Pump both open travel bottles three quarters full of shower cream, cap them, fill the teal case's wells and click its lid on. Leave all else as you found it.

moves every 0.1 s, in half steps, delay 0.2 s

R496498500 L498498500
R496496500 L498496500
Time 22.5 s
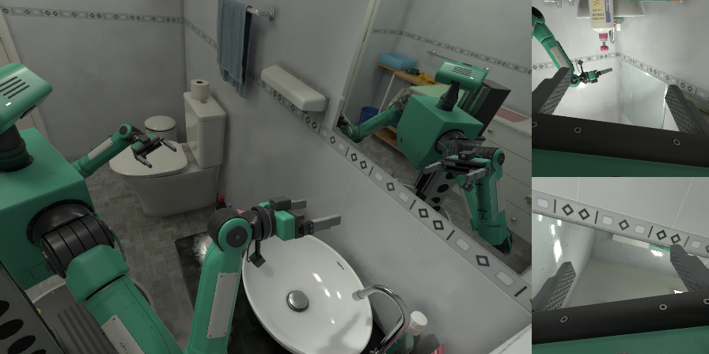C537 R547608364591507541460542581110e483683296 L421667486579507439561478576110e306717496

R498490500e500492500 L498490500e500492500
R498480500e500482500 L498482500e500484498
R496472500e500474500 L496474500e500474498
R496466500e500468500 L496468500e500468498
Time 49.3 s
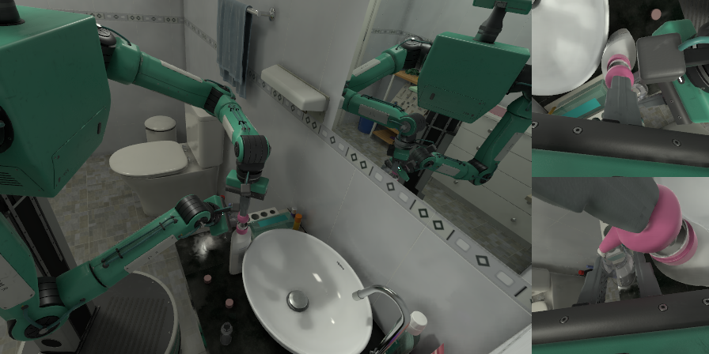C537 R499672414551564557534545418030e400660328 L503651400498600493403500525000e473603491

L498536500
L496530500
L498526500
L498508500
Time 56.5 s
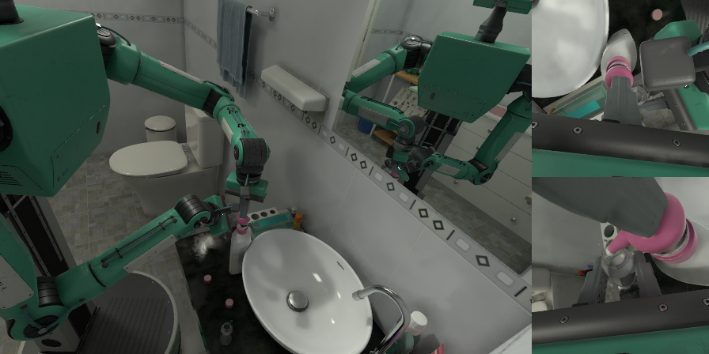C537 R499672414551564557534545418030e400659328 L503653400498600493403500525000e472604491

L498526502
L498508502
L498488500
L498472500e510482501
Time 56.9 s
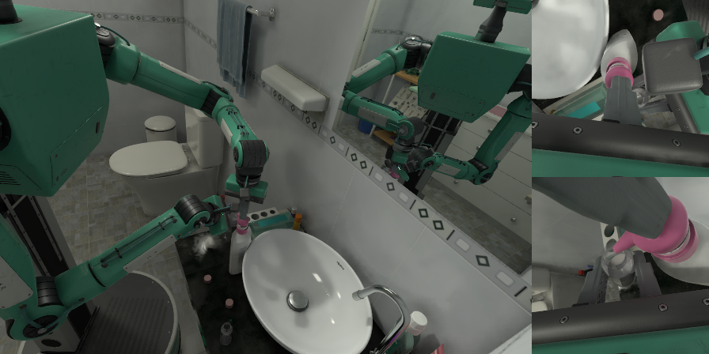C537 R498673414551564557534545418030e400659328 L503654400499600493403501525000e471605490

L498470500
L498480500
hold
hold
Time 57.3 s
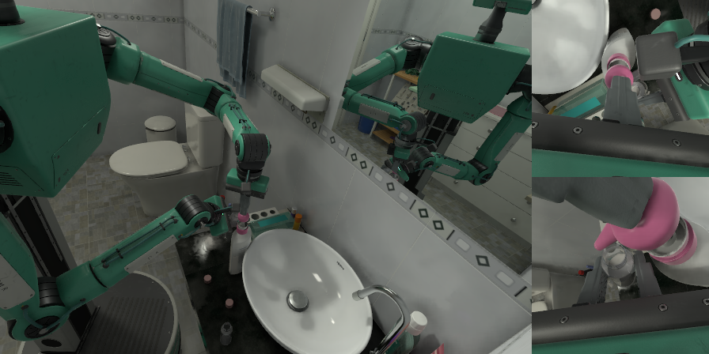C537 R499673414551564557534545418030e400660328 L503649400498600493403500525000e473602491

hold
L498512500
L498528500
L496534500
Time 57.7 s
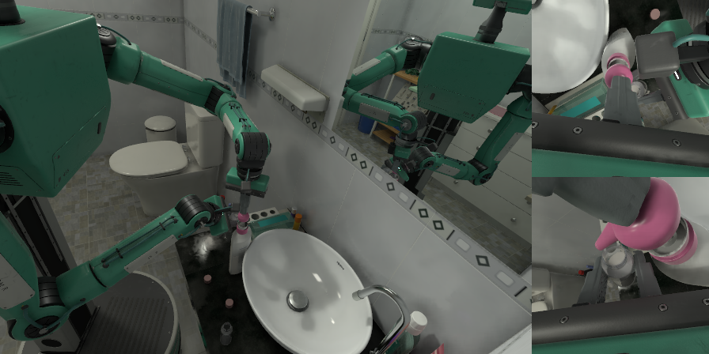C537 R499672414551564557534545418030e400660328 L503648400498600493403500525000e473601491

L496534500
L498536500
L498536500
L498530500
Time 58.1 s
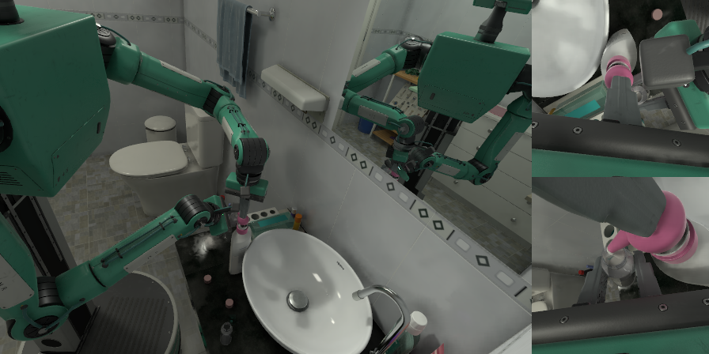C537 R499672414551564557534545418030e400659328 L503653400498600493403500525000e472603491

L498526500
L498508500
L498488500
L496472500
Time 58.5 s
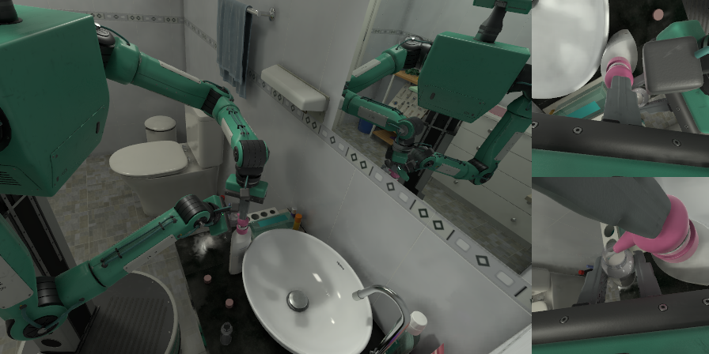C537 R498673414551564557534545418030e400659328 L503654400499600493403501525000e472604491

L496470500
L498482498
L498492498
hold
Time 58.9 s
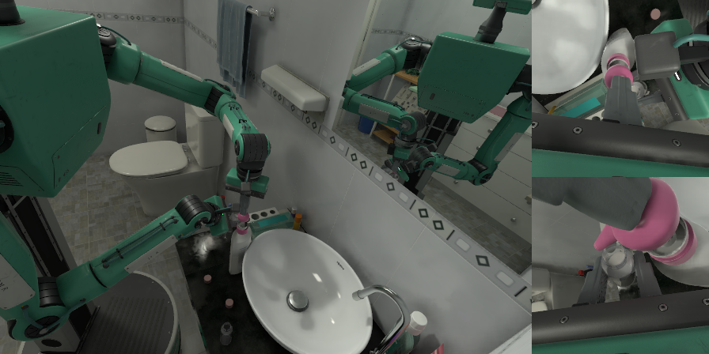C537 R499673414551564557534545418030e400660328 L503649400498600493403500525000e473602491

hold
hold
R485502506 L498488500
R472508513498500500500 L498476500
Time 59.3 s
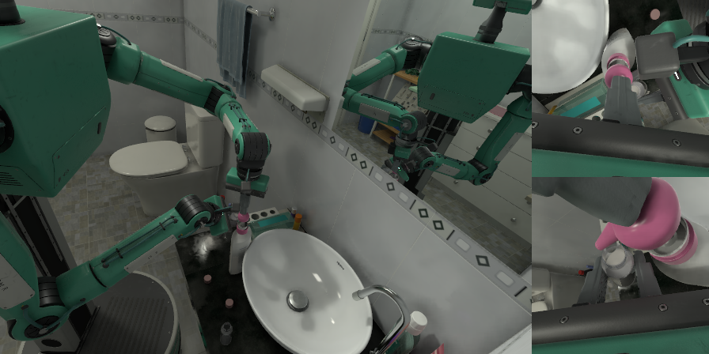C537 R499672414551564557534545418030e400660328 L503648400498600493403500525000e473602491

R458516513493498495500 L498472500
R447526506487496490500 L498476498
R439538487483496488500 L498484498
R433548468482494486500
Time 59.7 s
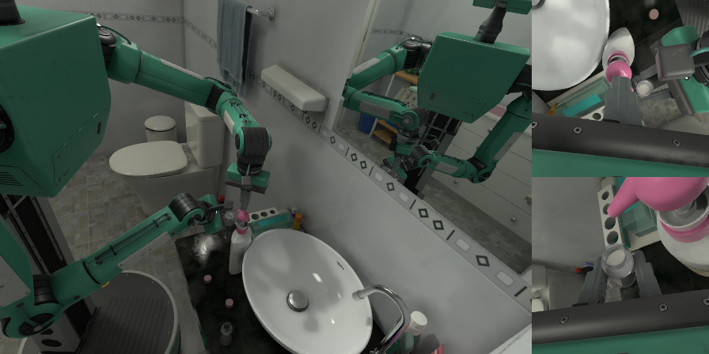C537 R493675417552565555536542417030e396660329 L503644400498600493403500525000e474600491

R431554454478494483500
R432560448476494483500
R438564446474494481500
R445566449472494481500e447488458
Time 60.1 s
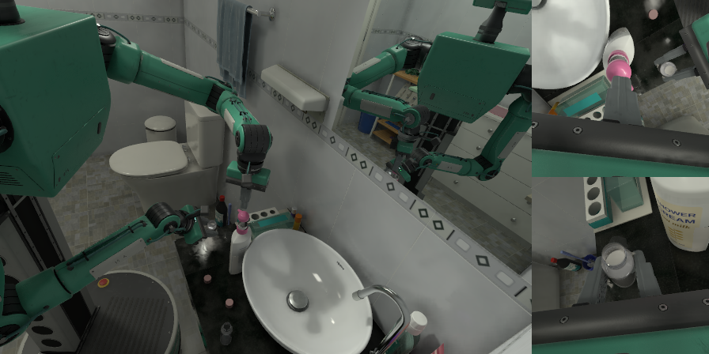C537 R479685410557567547543525413030e383659322 L503643400498600493403500525000e474599491

R462566461476496483500
R479562473483496488500
R489550487491498495500
R495538495
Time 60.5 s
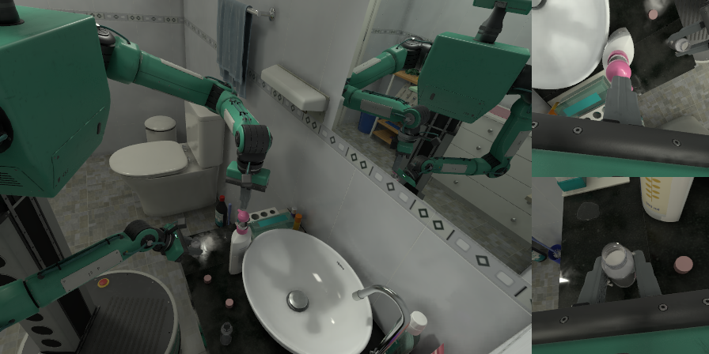C537 R470699401564567538549504413030e371657313 L503643400498600493403500525000e474600491

R498528500500500500500
R500524500500500498518
hold
R498504500500500500500
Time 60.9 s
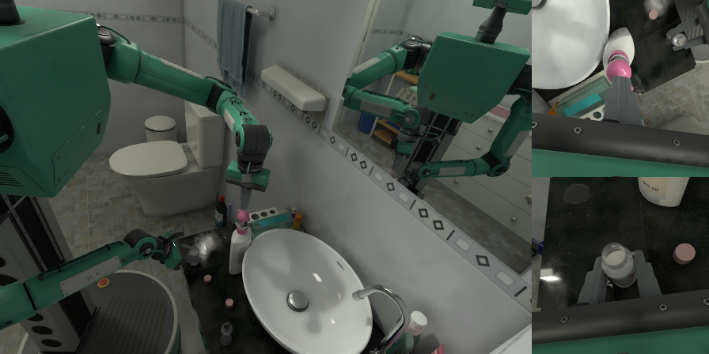C537 R469707400564567537549501413030e369656314 L503643400498600493403500525000e474600491

hold
hold
hold
hold
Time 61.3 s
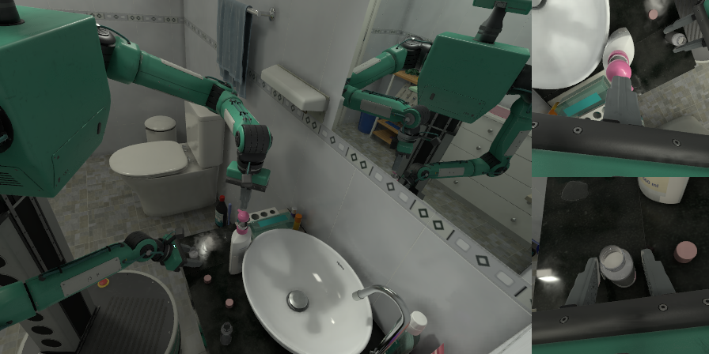C537 R469708400564567537549500413048e369656314 L503643400498600493403500525000e474600491

hold
hold
hold
hold
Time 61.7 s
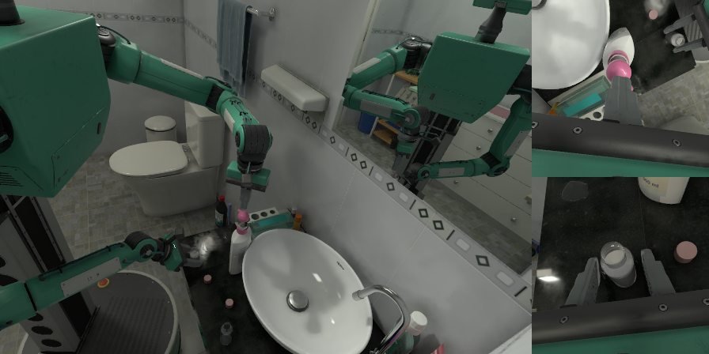C537 R469708400564567537549500413048e369656314 L503643400498600493403500525000e474600491

hold
hold
hold
hold
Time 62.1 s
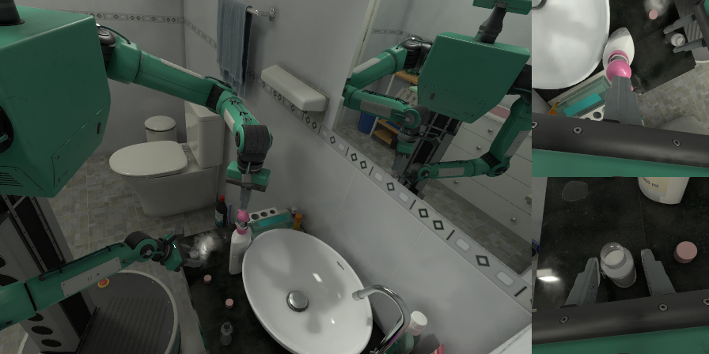C537 R469708400564567537549500413048e369656314 L503643400498600493403500525000e474600491

R485484492
R472470483
R459456469502504502500
R456448459502508504500
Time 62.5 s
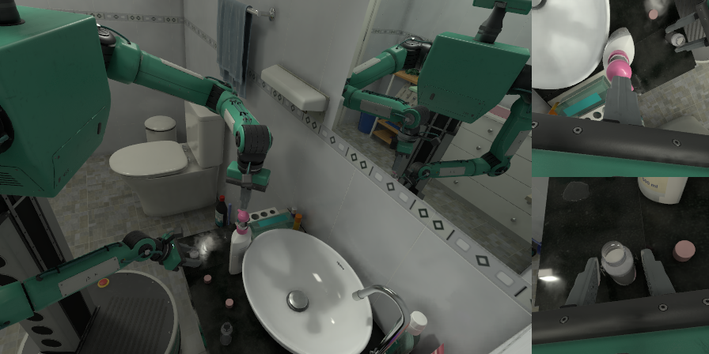C537 R467706399564567537549500413048e369656314 L503643400498600493403500525000e474600491

R470448444501518506500
R492458433501526506500
R520470416501538506500e464486514
R542478402500546504503e474492529
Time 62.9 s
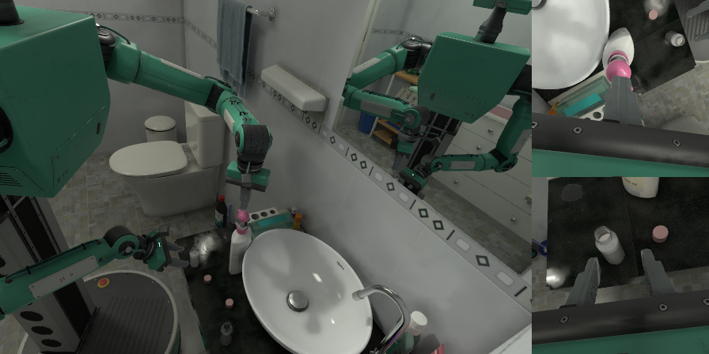C537 R460696389565569532541503409048e359652309 L503643400498600493403500525000e474600491

R557486394498552504500e484500549
R563492395496554502500e497506564
R570498397496558498500e511510578
R574502402495560495500e528514590
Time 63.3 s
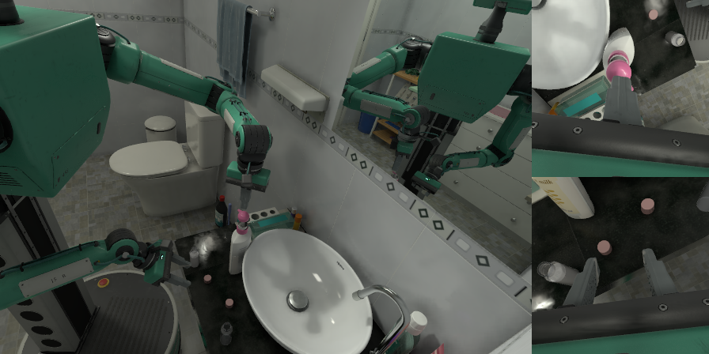C537 R469692369569572509510503401051e353650314 L503643400498600493403500525000e474600491

R575512410495560495500e543516596
R572520422495558493500e558514593
R559522442497546494500e556512571
R540518464499532494500e548512534
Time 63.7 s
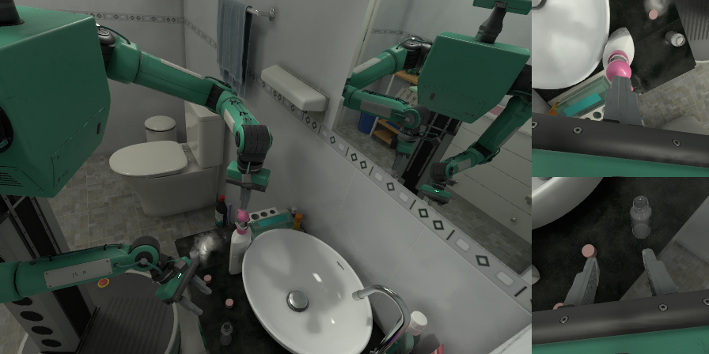C537 R484694349569569478469500405051e357653330 L503643400498600493403500525000e474600491

R520510482498516496500e531510508
hold
R500500500
R500500500500500500500
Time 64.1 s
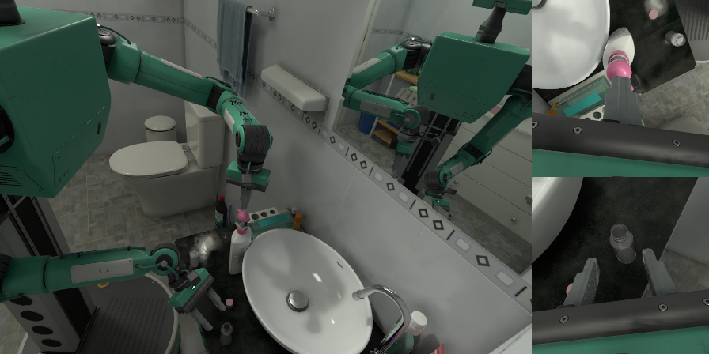C537 R491697343565566463451500413051e366655339 L503643400498600493403500525000e474600491

hold
R509512491
R520524482
R531534477
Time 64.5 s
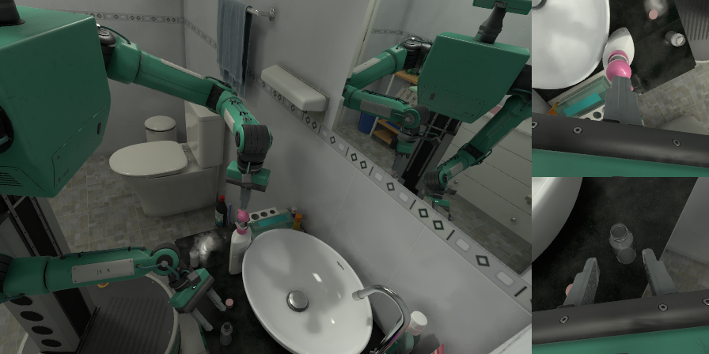C537 R492698343565566463451500413051e366655339 L503643400498600493403500525000e474600491

R535536478
R533534480
R526526483
R513514489
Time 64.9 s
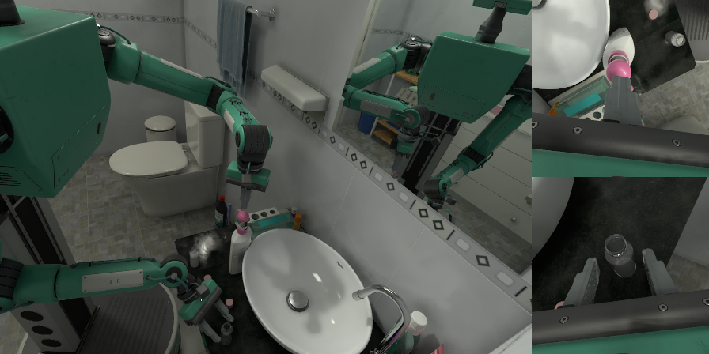C537 R498705338565566463451500413051e372657337 L503643400498600493403500525000e474600491

hold
hold
R498498500500500500475
hold
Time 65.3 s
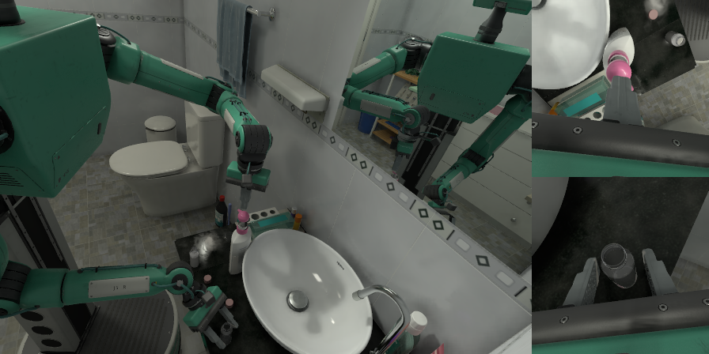C537 R501708337565566463451500413051e376658335 L503643400498600493403500525000e474600491

hold
hold
hold
R500500500500500500495
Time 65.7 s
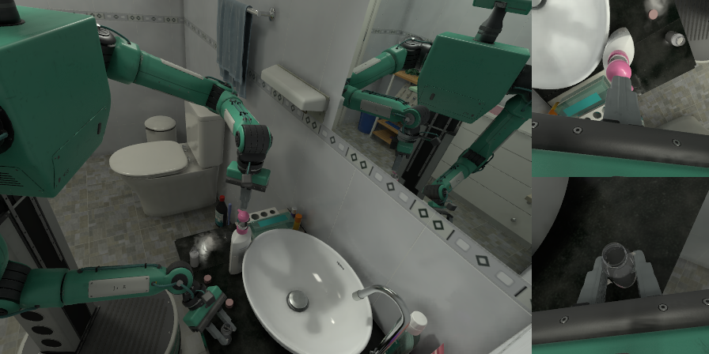C537 R501708337565566463451500413030e376658335 L503643400498600493403500525000e474600491

hold
hold
hold
R498480500
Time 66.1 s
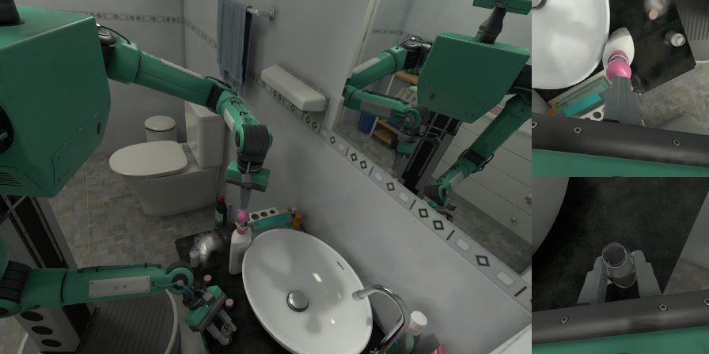C537 R501708337565566463451500413030e376658335 L503643400498600493403500525000e474600491

R498460504500498500500
R494442515500488500500e490498483
R488436533500478500500
R482442554500470498500
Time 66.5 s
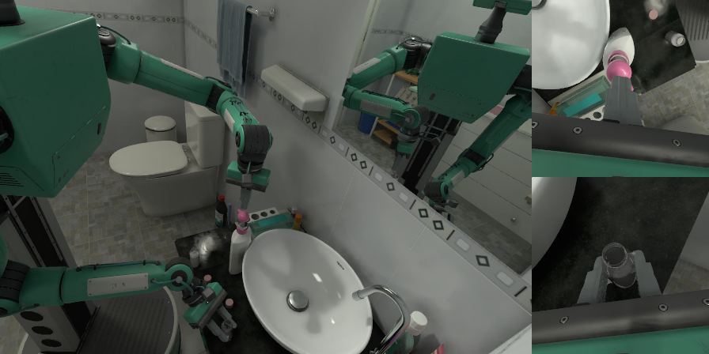C537 R501703337565567464452500412030e376658336 L503643400498600493403500525000e474600491

R477452574500466498500
R473458590500464500500
R471460597500464500500e489500487
R468462601500466500500e495500489
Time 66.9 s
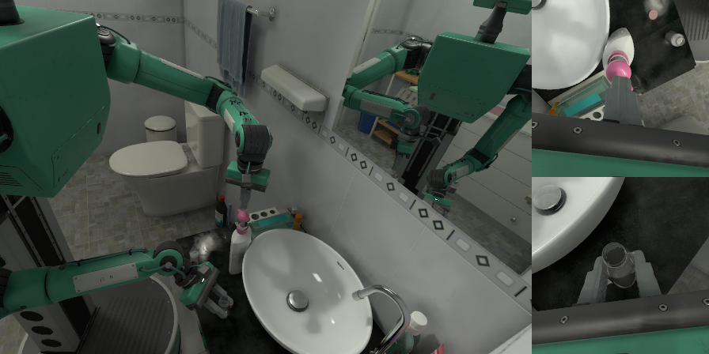C537 R498691350572566479472500404030e371657331 L503643400498600493403500525000e474600491

R468466603500466500500e501500494
R470466605500466500500e506500499
R472468603500466498500e512504501
R474468604500466498500e520506504
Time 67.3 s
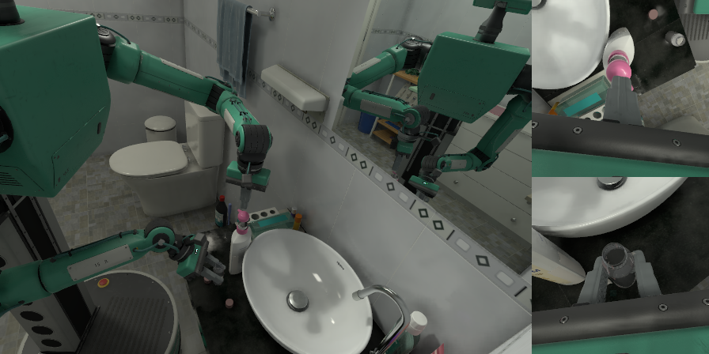C537 R491684371574567497496500400030e369656329 L503643400498600493403500525000e474600491

R478470606500466500500e527506507
R484470605500464500500
R492472600500464500500
R510478588500468500500
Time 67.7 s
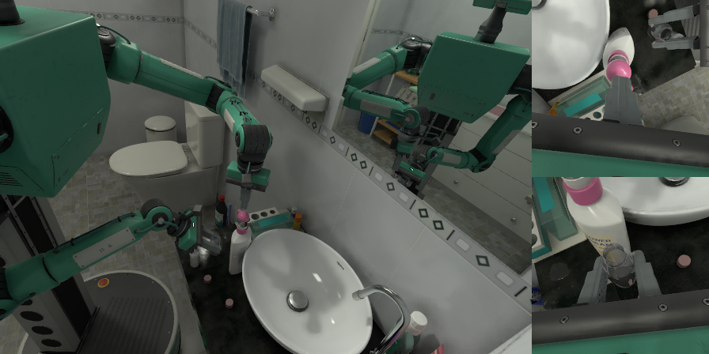C537 R487678393573566515521499402030e372657330 L503643400498600493403500525000e474600491

R526482571502474500500
R535486548502480500500
R531490530500486500500
R519494512
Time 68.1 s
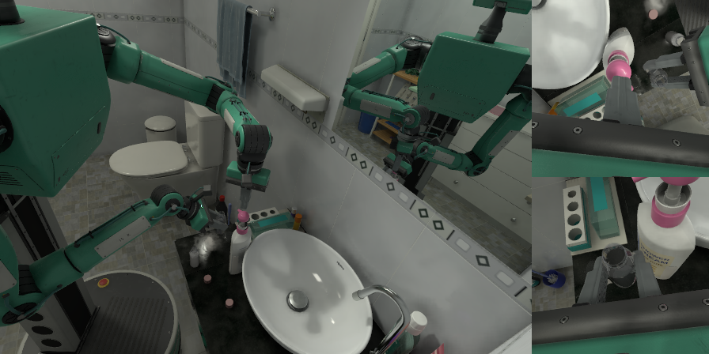C537 R490674411568566530541500409030e384659333 L503643400498600493403500525000e474600491

hold
hold
hold
R500498500506500501500 L498510498
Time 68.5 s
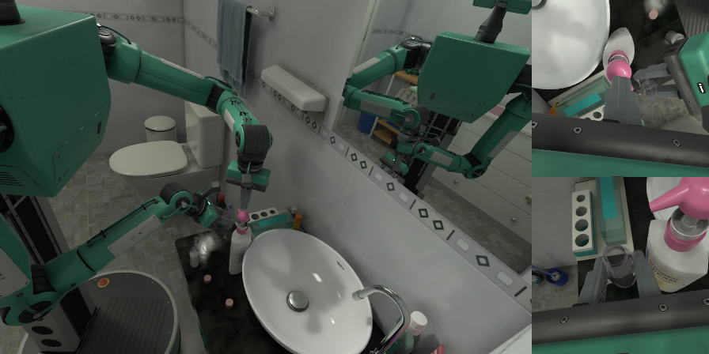C537 R494673413567567533545500411030e391659334 L503643400498600493403500525000e474600491

R502498500512500503500 L500522498
R504498500515500506500 L498528498
R506496501517500506500 L498524498
R504496500520500504500 L498514498
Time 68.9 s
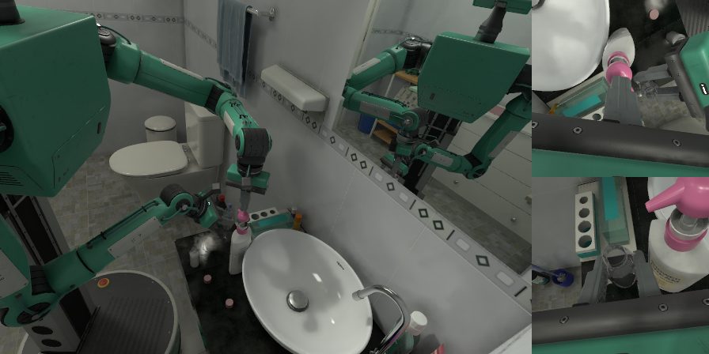C537 R494673414565566537544507411030e391659333 L503647400498600493403500525000e473601491

R504496500520500504500
R504498500518500504500
R506498501517500506500
R504498500517500506500
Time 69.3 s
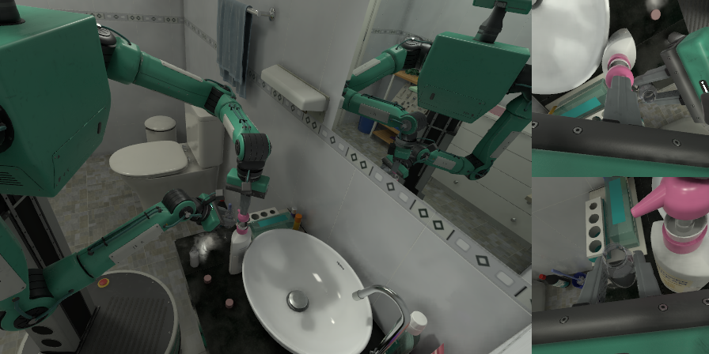C537 R496673414564563545544519412030e391659332 L503649400498600493403500525000e473602491

R504496500518500504500
R504496500518500504500
R506496501518500504500
R508498499516498504500
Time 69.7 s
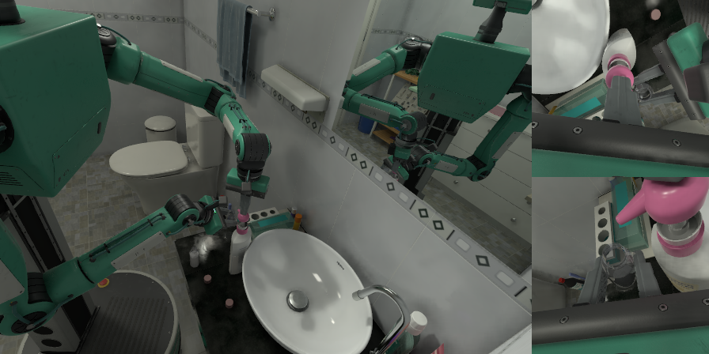C537 R497673414561559552543531415030e392660330 L504649400498600493403500525000e473602491

R510498497512498503500
R510498497510500503500
R508496499508500503500 L498500500
L498512500
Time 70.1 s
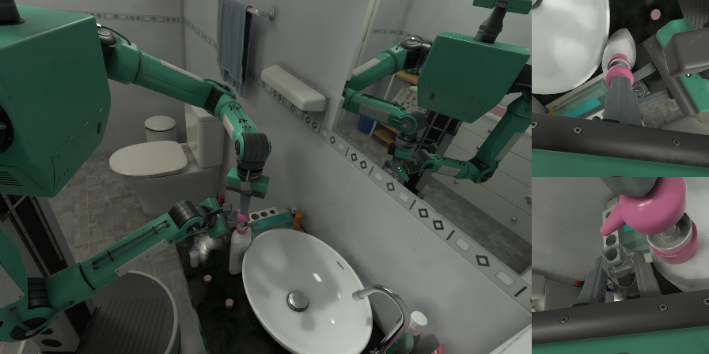C537 R499672414559555559542541419030e394660327 L504649400498600493403500525000e473602491

R500498500502500500500 L498524500
R498500500 L496530500
L496536500
L498538500
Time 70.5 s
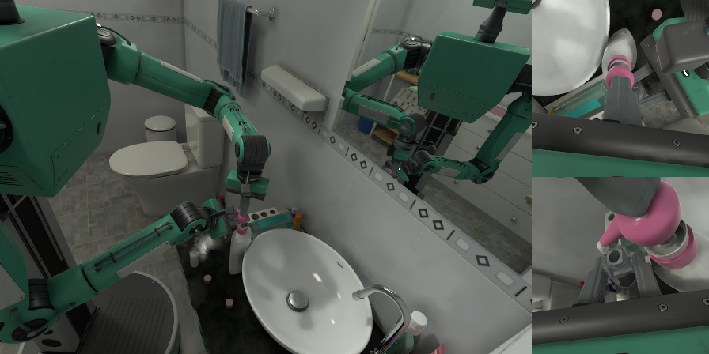C537 R500672414559554560542544420030e395660326 L504651400498600493403500525000e472603491

L496536500
L496530500
L496528500
L496510500
